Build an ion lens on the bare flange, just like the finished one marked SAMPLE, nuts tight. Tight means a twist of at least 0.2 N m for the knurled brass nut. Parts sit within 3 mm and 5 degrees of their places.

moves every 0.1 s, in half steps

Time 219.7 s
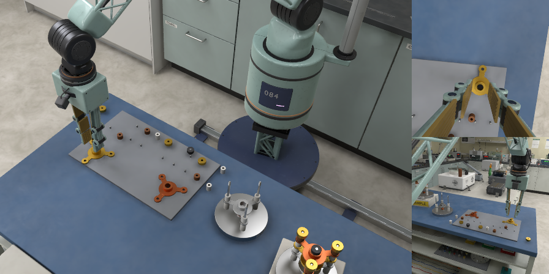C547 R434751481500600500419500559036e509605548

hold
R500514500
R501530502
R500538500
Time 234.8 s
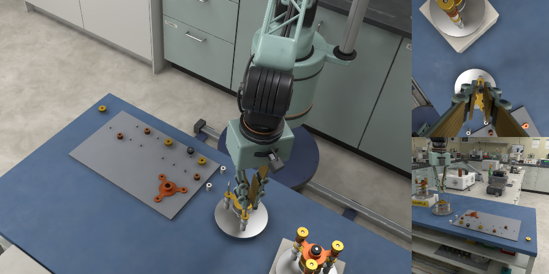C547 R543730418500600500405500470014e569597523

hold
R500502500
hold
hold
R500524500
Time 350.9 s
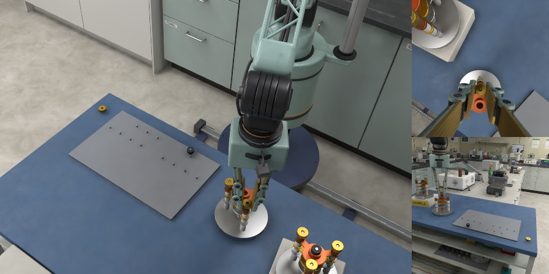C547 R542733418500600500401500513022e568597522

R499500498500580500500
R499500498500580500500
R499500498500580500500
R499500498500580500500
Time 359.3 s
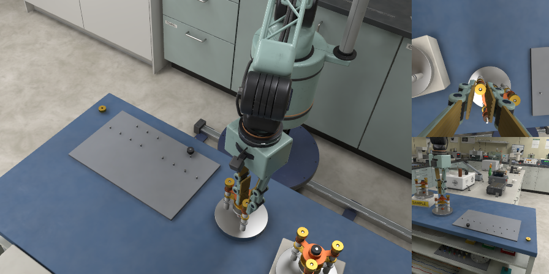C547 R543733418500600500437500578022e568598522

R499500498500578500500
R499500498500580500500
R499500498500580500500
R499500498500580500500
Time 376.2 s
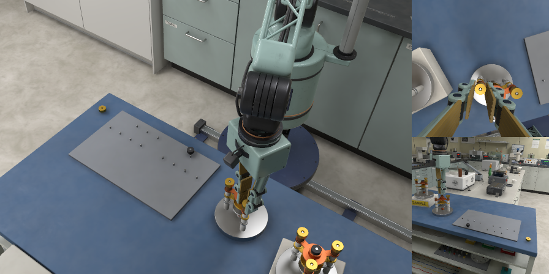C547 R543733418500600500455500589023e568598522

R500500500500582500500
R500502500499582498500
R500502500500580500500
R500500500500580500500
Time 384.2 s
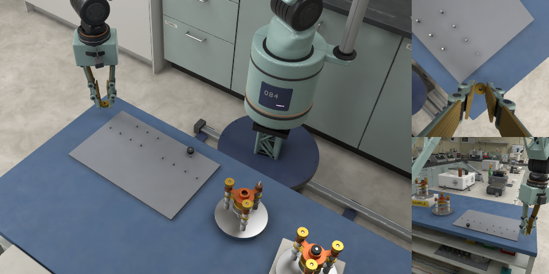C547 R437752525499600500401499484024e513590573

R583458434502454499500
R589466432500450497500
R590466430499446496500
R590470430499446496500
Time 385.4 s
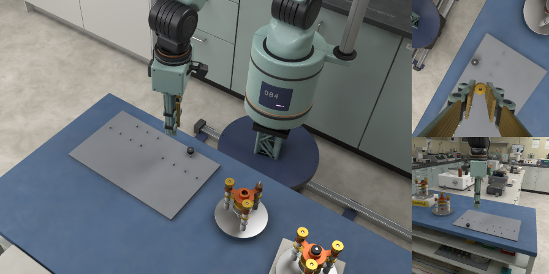C547 R495733480498600501487501401024e550579559

R591480428497440497500
R591480428499440496500
R592482426499440496500
R592486426499442496500
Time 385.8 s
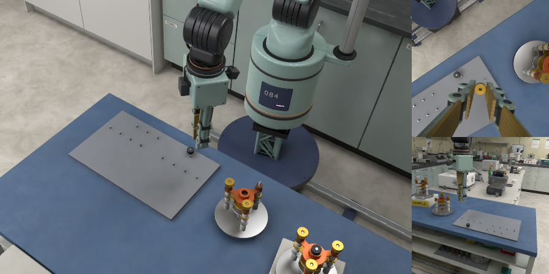C547 R515728464498600501532501405024e560579553

R592486426497444497500
R592488426496446495500
R593490428499448496500
R592496426499450496500
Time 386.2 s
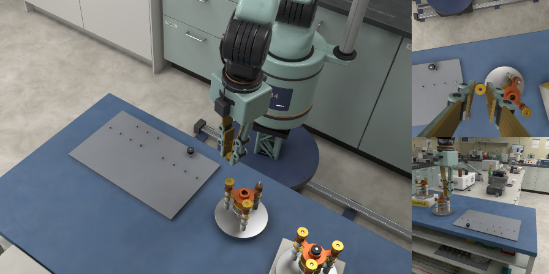C547 R535725449498600501568502426024e568582545

R588502430497456497500
R569508445497466497500
R548512460497476497500
R523508478496488495500
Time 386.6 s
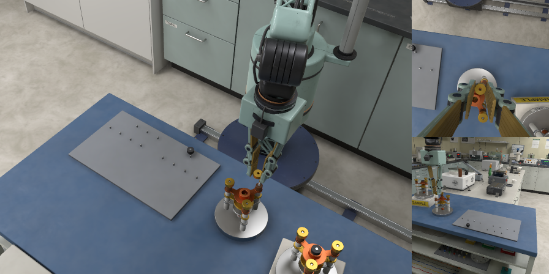C547 R551726437498600501585502447024e575585537

R506502492
R497500500497500497500
hold
R500502500
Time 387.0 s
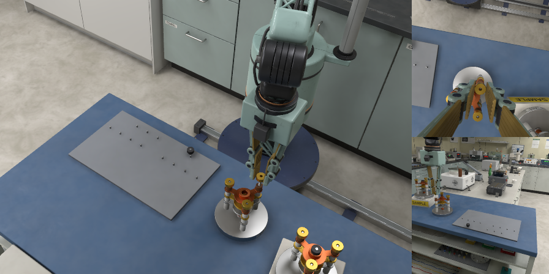C547 R551727436500600499586499449024e574585537

R500506500
R499508498
R499508498
R500508500
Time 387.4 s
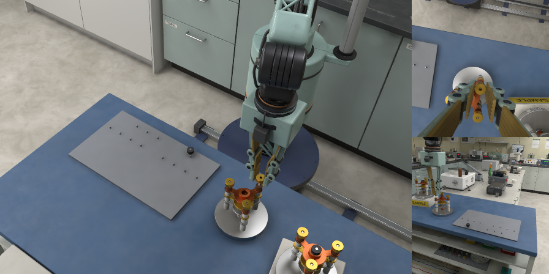C547 R551728435500600500586499448024e574586536

R500510500
R500512500
R500514500
R500514500
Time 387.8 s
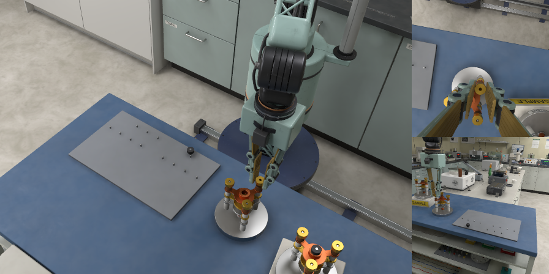C547 R551730435500600500586500448024e574587535

hold
R500504500
hold
hold
R499504498500534500500
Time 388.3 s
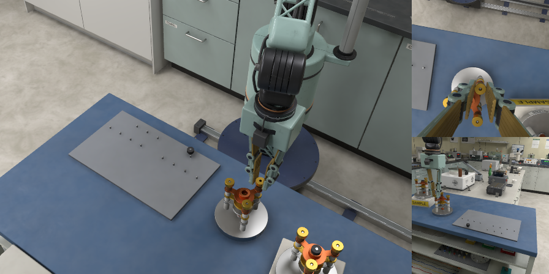C547 R552731436500600499584499446024e574587535

R499504498500568500500
R500504500500580500500
R500504500500580500500
R498504501500580500500
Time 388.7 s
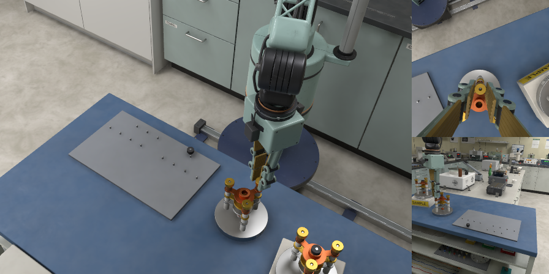C547 R552731436500600499546499411024e574587535

R497504500500580500500
R498504501500582500500
R500504500500582500500
R500504500500580500500
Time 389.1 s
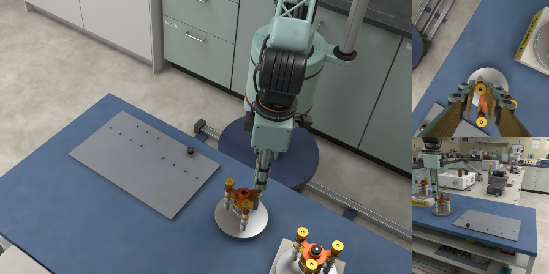C547 R552731436500600499479499402024e574587535

R500504500500580500500
R498504501500582500500
R498504501500582500500
R498504501500580500500
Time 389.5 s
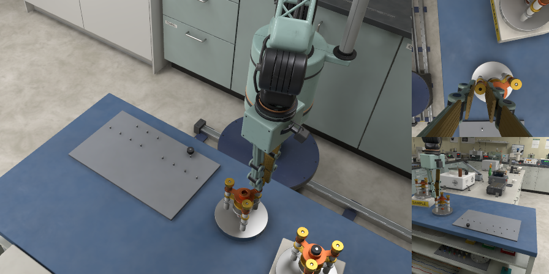C547 R552731436500600500432499427024e574587535

R500504500500580500500
R498504501500580500500
R498504501500580500500
R498504501500582500500
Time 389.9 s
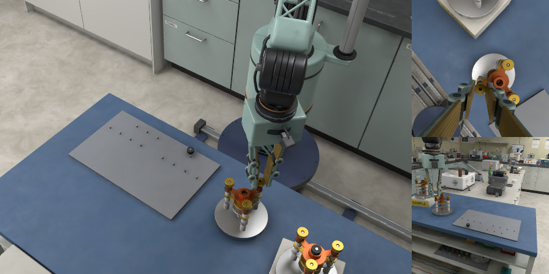C547 R552731436500600500401500485024e574587535

R500504500502582499500
R500504500500580500500
R498504501500580500500
R498504501500582500500
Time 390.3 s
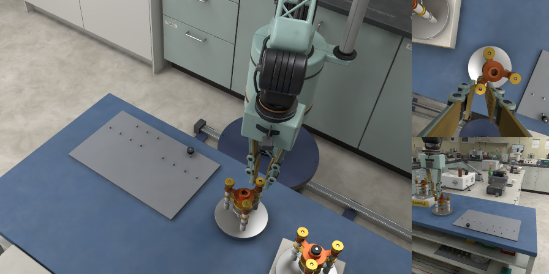C547 R552731436500600500411500545024e574587535

R498504501500582500500
R500504500500580500500
R500506500500580500500
R500506500502582499500
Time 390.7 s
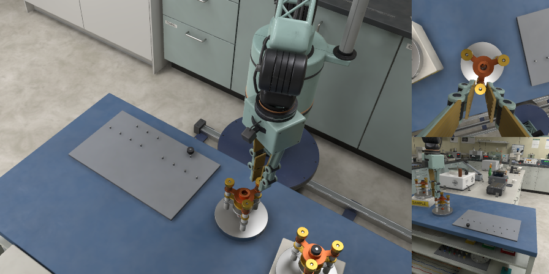C547 R552732436500600500453500588024e574587535

R498506501500582500500
R498506501500580500500
R500506500500580500500
R500506500500582500500
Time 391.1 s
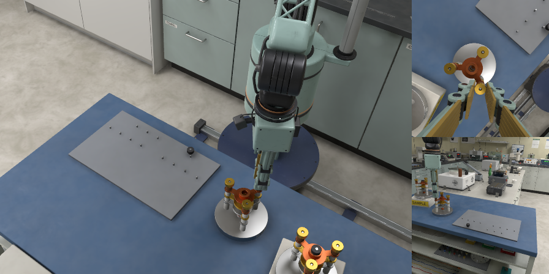C547 R552732436500600500504500600024e574587535

R500506500500582500500
R498506501500580500500
R498506501500580500500
R500506500500582500500
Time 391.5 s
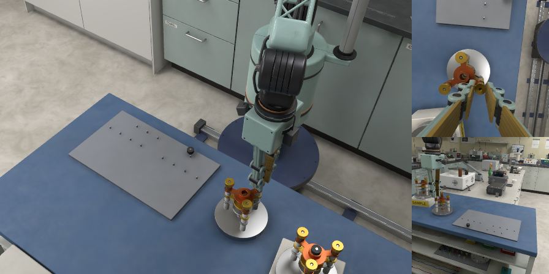C547 R552732436500600500566500575024e574587535

R500506500500582500500
R500506500500580500500
R497506500500580500500
R497506500500580500500
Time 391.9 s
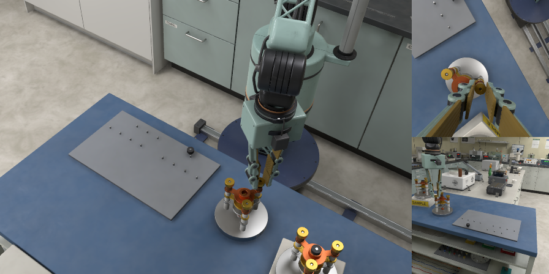C547 R552732435500600500597500523024e574587535

R500506500500560500500
R500506500500528500500
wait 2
R500500500
hold
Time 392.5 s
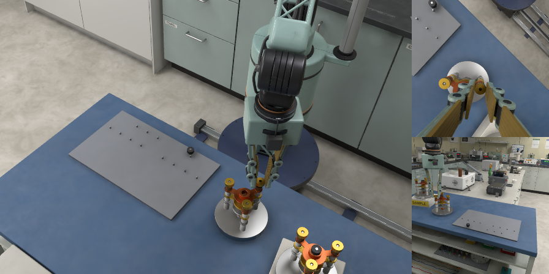C547 R552732435500600500600500504024e574587535

hold
hold
R500502500500466500510
R500504500500432500509
R497506500500420500500
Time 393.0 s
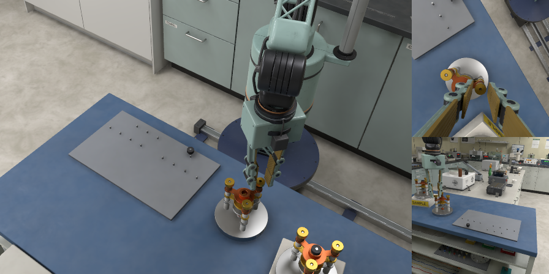C547 R552732435500600500593500536033e574587535

R498502501500420500500
R500500500500420500500
R500500500500420500500
R500500500500422500500
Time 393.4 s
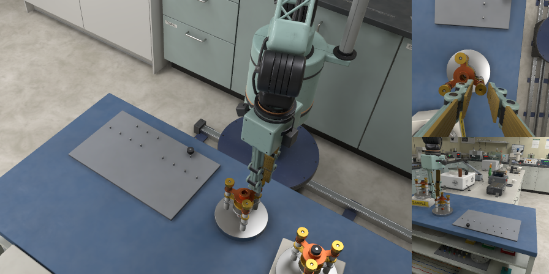C547 R551732435500600500556500583033e574587534

R500500500500422500500
R500500500500420500500
R500500500500420500500
R500500500500422500500
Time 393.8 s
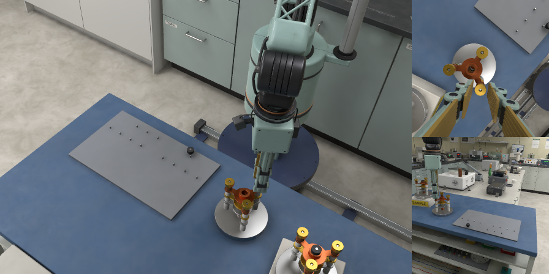C547 R551732436500600500506500600033e574587534

R500500500500422500500
R500500500500420500500
R500500500500420500500
R500500500500420500500
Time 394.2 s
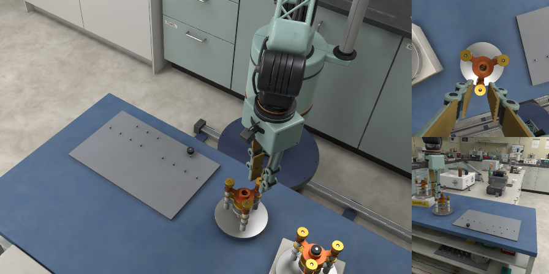C547 R551732435500600500448500585033e574587534

R500500500500420500500
R500500500500422500500
R500500500500422500500
R500500500500420500500
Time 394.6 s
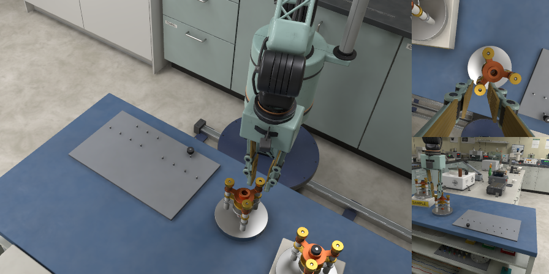C547 R551732435500600500405500533033e574587534

R500500500500420500500
R500500500500422500500
R500500500500422500500
R500500500500420500500
